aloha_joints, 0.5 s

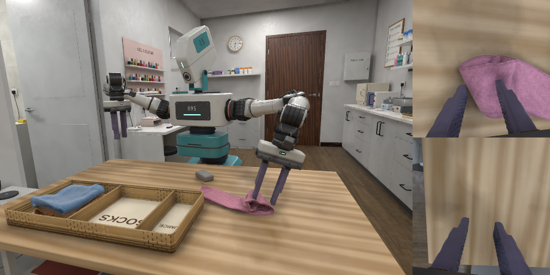R joints 132 53 -111 109 -63 95 -40, 400 -250 943, 0 0 -100, 100 5 0, 39. L joints 107 61 -114 62 -62 81 18, 537 459 815, 10 -28 -96, 34 -89 30, 46. Torso joints 214. Base. Camera 1221 607 1137, -88 -43 -19, -44 90 -3
[1.868, 1.066, -1.990, 1.080, -1.083, 1.407, 0.310, 0.36, 2.297, 0.921, -1.932, 1.905, -1.098, 1.658, -0.699, 0.31, 0.214, 0.000, 0.000, 0.000]

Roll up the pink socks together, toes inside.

[1.832, 1.067, -1.991, 1.089, -1.086, 1.365, 0.308, 0.20, 2.296, 0.918, -1.932, 1.903, -1.097, 1.658, -0.698, 0.31, 0.213, 0.000, 0.000, 0.000]
